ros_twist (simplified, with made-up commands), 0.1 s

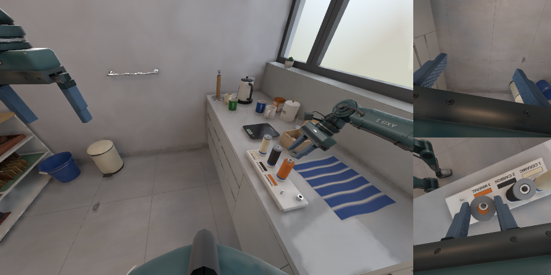R 516 -368 206, -1 50 -87, 100 2 -1, 40. L 380 316 454, 0 0 -100, 0 100 0, 110. Base. Camera 116 -1 600, 79 -1 -62, -1 -100 0

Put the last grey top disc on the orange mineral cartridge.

right_twist: {linear: {x: 0.000, y: 0.015, z: -0.046}, angular: {x: 0.00, y: -0.03, z: 0.13}}
right_gripper: {position: 0.030}
left_twist: {linear: {x: 0.000, y: 0.000, z: 0.000}, angular: {x: 0.00, y: 0.00, z: 0.00}}
left_gripper: {position: 0.110}
cmd_vel: {linear: {x: 0.000, y: 0.000}, angular: {z: 0.00}}
